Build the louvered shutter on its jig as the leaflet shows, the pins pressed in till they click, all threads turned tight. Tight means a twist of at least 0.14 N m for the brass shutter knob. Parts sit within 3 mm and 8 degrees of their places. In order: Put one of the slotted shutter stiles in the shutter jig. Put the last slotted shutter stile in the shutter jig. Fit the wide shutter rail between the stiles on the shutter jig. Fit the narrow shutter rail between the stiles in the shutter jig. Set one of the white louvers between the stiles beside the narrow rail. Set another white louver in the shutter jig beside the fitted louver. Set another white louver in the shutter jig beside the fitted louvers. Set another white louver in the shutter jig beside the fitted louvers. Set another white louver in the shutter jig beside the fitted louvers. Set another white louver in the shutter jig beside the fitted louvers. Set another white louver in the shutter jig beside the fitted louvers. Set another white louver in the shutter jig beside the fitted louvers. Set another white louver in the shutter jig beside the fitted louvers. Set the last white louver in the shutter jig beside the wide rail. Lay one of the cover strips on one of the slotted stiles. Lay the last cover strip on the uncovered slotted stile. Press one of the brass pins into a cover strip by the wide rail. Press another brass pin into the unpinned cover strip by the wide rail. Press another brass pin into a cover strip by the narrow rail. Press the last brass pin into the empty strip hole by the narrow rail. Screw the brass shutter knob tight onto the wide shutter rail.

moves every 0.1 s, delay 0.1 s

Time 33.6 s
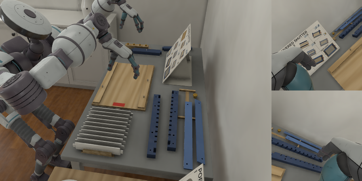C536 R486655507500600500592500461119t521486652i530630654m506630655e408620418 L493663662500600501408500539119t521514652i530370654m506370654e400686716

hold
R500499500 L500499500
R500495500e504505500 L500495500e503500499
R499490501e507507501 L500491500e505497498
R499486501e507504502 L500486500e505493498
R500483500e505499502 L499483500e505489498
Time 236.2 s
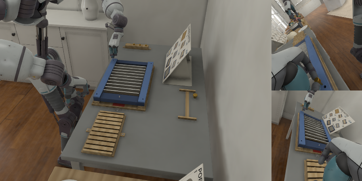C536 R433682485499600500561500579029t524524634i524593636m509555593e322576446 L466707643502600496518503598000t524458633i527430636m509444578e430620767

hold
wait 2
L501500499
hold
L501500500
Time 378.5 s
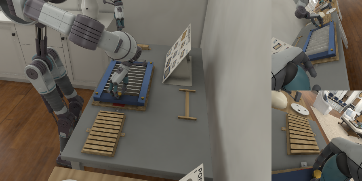C536 R479711537499600500426499433023t522536653i530579655m506580654e454593480 L472681702501600500470500595011t524464633i526419635m509446592e373598781

Rm500496501
Rt500502499i500497499m500501500
Rt501510498i500493498m500499499
Rt501514497i500490497m500497498
hold
R500500500500507500500
R499500500500518500500
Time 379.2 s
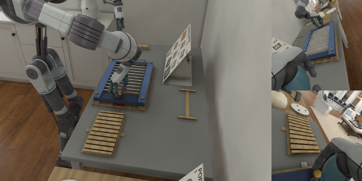C536 R479711537499600500426499433018t522538653i530576654m505577654e454593480 L472681702501600500470500595011t524464633i526419635m509446592e373598781

R499500499500533500500e490507489
R498500499500547500500
R499500500500555499500t502512496i499491497m501496498e476511475
R498500500500557499500t502514496i499490497m501495498
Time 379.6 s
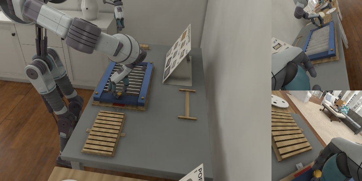C536 R478711537499600499405499470018t521538653i530576654m505578654e450596475 L472681702501600500470500595011t524464633i526419635m509446592e373598781

R498500500501558499500t502516496i499489497e464507467
R498500500502558499500
R499500501502558499500t502516495e454503465
R499500501501558499500t502516495i499488496
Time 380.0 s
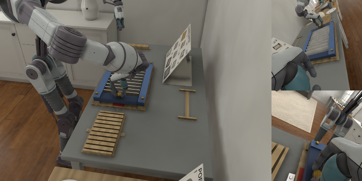C536 R478711537500600499413500550017t521539653i530576655m506577654e436600463 L472681702501600500470500595011t524464633i526419635m509446592e373598781

R499500502501558499500e449498469
R499500502502557498500
R500500501502550498500e457492477
R499500501502540499500
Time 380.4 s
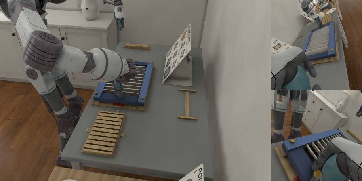C536 R477711537499600498477502597017t521539653i530575654m506577654e416599451 L472681702501600500470500595011t524464633i526419635m509446592e373598781

R500500501501534499500
R500500501500531498500e484486493
R500500501500527498500
R499500501501523499500e487497495
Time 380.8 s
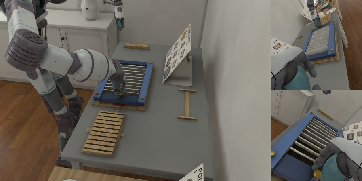C536 R477711538499600499525501597017t521539653i530575654m506577654e406595446 L472681702501600500470500595011t524464633i526419635m509446592e373598781

R499500501501522500500e482511494
R499500501500522500500e477521493
R500500501500522499500
R500500501500523499500
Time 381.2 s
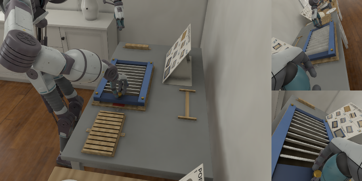C536 R477711538499600500559501581017t521539653i530575654m506577654e400597444 L472681702501600500470500595011t524464633i526419635m509446592e373598781

R500500501500525499500
R500500500500527500500
R501500500500528499500
R501501500499532499500t504517495
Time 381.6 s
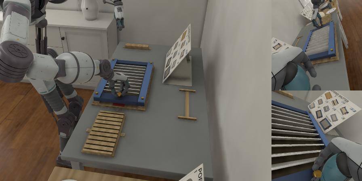C536 R477711538499600500583501556017t521539653i530575654m506577654e392606443 L472681702501600500470500595011t524464633i526419635m509446592e373598781

R501500500499539499500e503524506
R502500500500544499500
R502501500500550500500
R501501500499555500500e536538523
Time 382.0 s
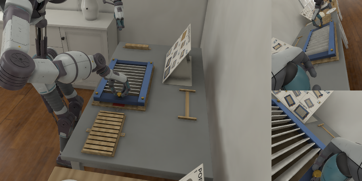C536 R478711538500600500600500507017t521539653i530575654m506577654e392616445 L472681702501600500470500595011t524464633i526419635m509446592e373598781

R501500499498558500500
R501500499498558501500e550537534
R501500499498558501500
R500500499498556501500e539537538
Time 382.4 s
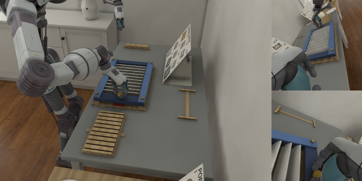C536 R478711538500600502575501433017t522539653i530575654m506577654e407631455 L472681702501600500470500595011t524464633i526419635m509446592e373598781

R499500500498545502500e532522531
R499500500498531502500e535494519
R499500500498517502500e528484510
hold
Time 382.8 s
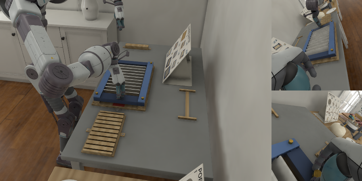C536 R479711537501600501520501402017t522539653i530575654m506577654e421639466 L472681702501600500470500595011t524464633i526419635m509446592e373598781

hold
hold
Rt502510497i500493498m500498499
Rt500502500i500499500m500499500
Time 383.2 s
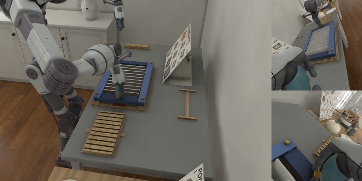C536 R479711537499600500514500401018t522538653i531576655m506577654e425636467 L472681702501600500470500595011t524464633i526419635m509446592e373598781

Rt500499500i500501500m500501500
hold
Rt500499500i500501500m500501500
R500500499i500501500m500501500
Rt500496500i500504500m500504500
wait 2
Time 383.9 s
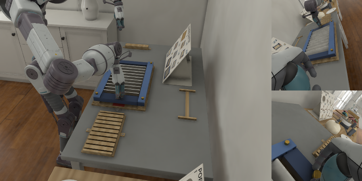C536 R479711537499600499514500401025t522534653i531579655m506580654e424636467 L472681702501600500470500595011t524464633i526419635m509446592e373598781

Rt500499500i499502500
R500500500500497500500
R500500501500487500500t499500500m500501500
R500499501500474500500i500501500e492482486
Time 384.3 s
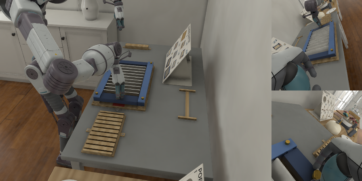C536 R479711537499600499518500402029t522533653i530582655m506582654e424636467 L472681702501600500470500595011t524464633i526419635m509446592e373598781

R499500501500459500500
R499500501500448499500e472465468
R498500500501443500500
R498499500501442500500e456461465
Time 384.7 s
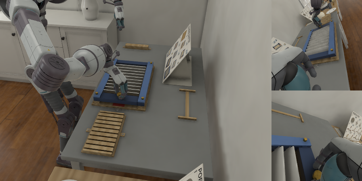C536 R479711538499600498571499429030t521533653i530583655m506583654e418626459 L472681702501600500470500595011t524464633i526419635m509446592e373598781

R497500500501443500500
R497500500502445500500e457465474
R498499500502449500500
R499499500502452500500
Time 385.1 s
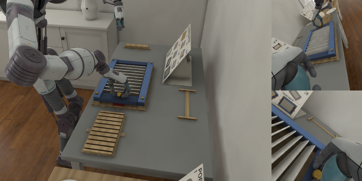C536 R478711538499600497600501492030t521533653i530583655m506583654e402612447 L472681702501600500470500595011t524464633i526419635m509446592e373598781

R499499499502459500500e489472493
R500499499502467500500
R501499500502472500500
R500501500501474501500e515475502
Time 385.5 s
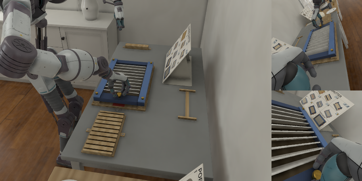C536 R477711538501600498585500553030t521533653i530583655m506583654e397601443 L472681702501600500470500595011t524464633i526419635m509446592e373598781

R501499499501475501500e518475504
R500499499501479501500
R501499499500483501500e522476508
R501500500500484501500e523478509
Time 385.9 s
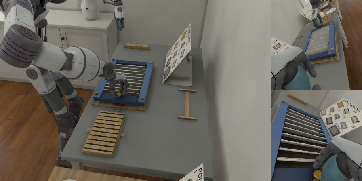C536 R477711538501600500563500578030t521533653i530583655m506583654e403591445 L472681702501600500470500595011t524464633i526419635m509446592e373598781

R501501500500484501500e521482509
R501500499500485500500
R501499500500485500500e502506501
R499501500500482501500e494522497
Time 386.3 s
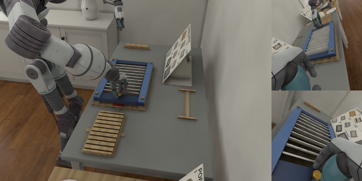C536 R477711538501600500545500589030t521533653i530583655m506583654e411584448 L472681703501600500470500595011t524464633i526419635m509446592e373598781

R499501499500476501500e493532497
R500500498500470500500
R500500500500466500500
R501499501500459501500
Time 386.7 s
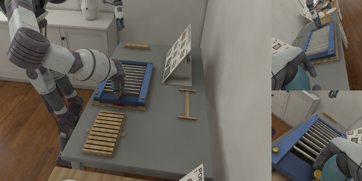C536 R477711537501600500510500600030t521533653i530583655m506583654e409594447 L472681702501600500470500595011t524464633i526419635m509446592e373598781

R502500500499450501500e540509521
R502501499499444501500e550504528
R503501499499442501500e553500533
R503501499499442501500
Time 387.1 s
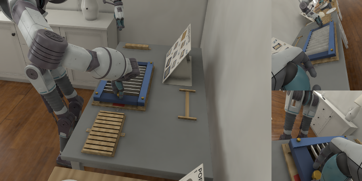C536 R477711537501600501442500582030t521533653i530583655m506583654e422599454 L472681702501600500470500595011t524464633i526419635m509446592e373598781

R503500499498442501500e549496537
R502501499498442501500e546493537
R503501499498442500500e542490536
R502501500498442500500
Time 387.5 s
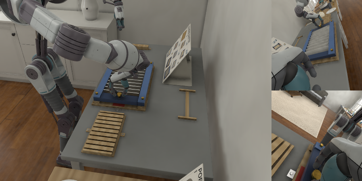C536 R478711537499600502401499513030t521533653i530583655m506583654e441598467 L472681702501600500470500595011t524464633i526419635m509446592e373598781

R502500500498442499500e530487530
R502500500498451499500
R502499499498464499500
R501500499498479499500
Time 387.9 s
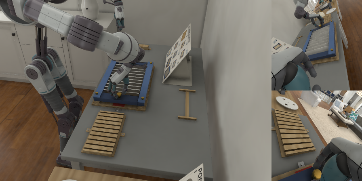C536 R478711537498600501418499443030t521533653i530583655m506583654e453594478 L472681703501600500470500595011t524464633i526419635m509446592e373598781

R501500499498491499500
hold
hold
Rt500501500i500499500
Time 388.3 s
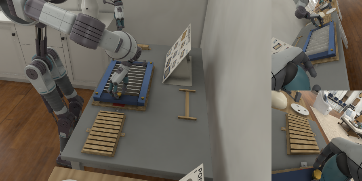C536 R478711537499600500426499433030t521533653i530583655m506583654e455593480 L472681702501600500470500595011t524464633i526419635m509446592e373598781

Rt500505500i500495500m500496500
Ri500494500
Rt500505500i500494500m500496500
Rt500504500i500494500m500495500
Rt500499500i500499500
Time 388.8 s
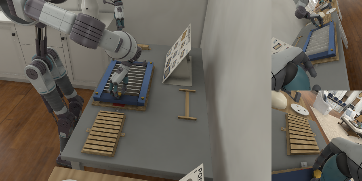C536 R478711537499600499425499433021t521537653i530578655m506579654e455593481 L472681702501600500470500595011t524464633i526419635m509446592e373598781

Rt500501499i500497499m500501500
Rt501509498i500493498m500499499
Rt502515496i500490497m500498498
Rt501514497m500497499
Rm500496499
R500500500500507500500i499490497e498499498
R499500500500517500500
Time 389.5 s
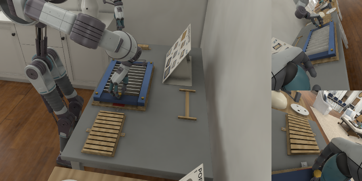C536 R479711537499600499425499433018t521538653i530576655m506578654e455593481 L472681702501600500470500595011t524464633i526419635m509446592e373598781

R499501499501533500500t502513496e489507488
R498501499501547500500t502514496
R498500499500555499500t502515495i499489496m500496498e474512473
R498500500500557499500t502517495i499488496m501495498e469510470
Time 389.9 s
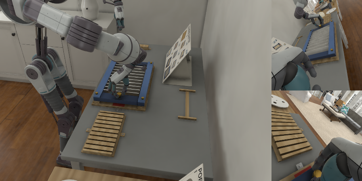C536 R478711537499600500405499470018t521539653i530576655m506578654e451595476 L472681703501600500470500595011t524464633i526419635m509446592e373598781

R498500501501558499500
R498500501502558499500e458506465
R499500501502558499500m500495498
R499500501501558499500e451501466
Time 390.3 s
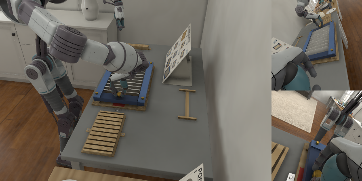C536 R477711537500600499413500550017t521539653i530576655m506577654e436599463 L472681702501600500470500595011t524464633i526419635m509446592e373598781

R499500501501558499500e449498467
R499500502502557498500
R499500502502550498500e457493477
R499500501502540498500
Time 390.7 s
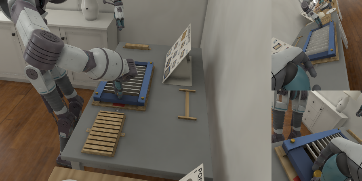C536 R477711537499600498478501597017t521539653i530576655m506577654e417598451 L472681702501600500470500595011t524464633i526419635m509446592e373598781

R500500501501534499500
R500500501500531499500e487485493
R500500501500526499500
R500500501501522499500e491494496
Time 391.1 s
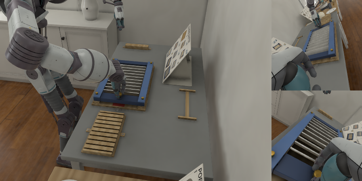C536 R477711538500600499530501595017t521539653i530576655m506577654e407593446 L472681702501600500470500595011t524464633i526419635m509446592e373598781

R500500501501520499500e484507494
R499500501500520500500e478519493
R500500501500521500500
R500500500500523500500
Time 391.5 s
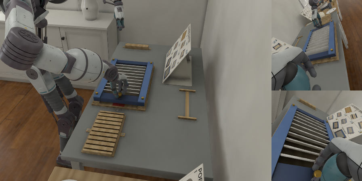C536 R477711538500600499557501582017t520539653i530575655m506577654e402595444 L472681702501600500470500595011t524464633i526419635m509446592e373598781

R500500500500525499500
R501500500500527499500
R501500500500528499500
R501500500500532499500
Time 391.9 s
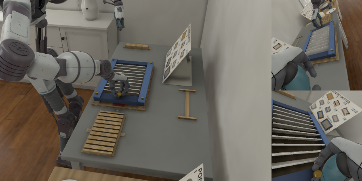C536 R477711538499600500582501558017t521539653i530575655m506577654e393605443 L472681702501600500470500595011t524464633i526419635m509446592e373598781

R501500500500538499500e501524505
R501500500500543499500
R502501500499548500500
R502501500499554500500e534537522
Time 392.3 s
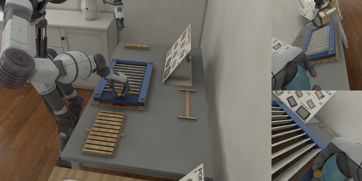C536 R478711538500600500600500510017t521539653i530576655m506577654e393615445 L472681702501600500470500595011t524464633i526419635m509446592e373598781

R501501499499558500500
R501500499498558501500e549536534
R500501499498558502500e549535537
R500500499498557502500
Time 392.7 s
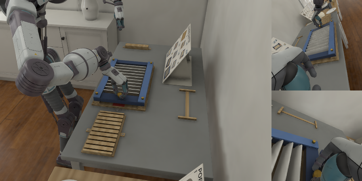C536 R479711538501600502577501436017t521539653i530576655m506577654e407630454 L472681702501600500470500595011t524464633i526419635m509446592e373598781

R499500499498548502500e531530532
R499500499498535502500e533503522
R499500500498520502500e528488511
hold
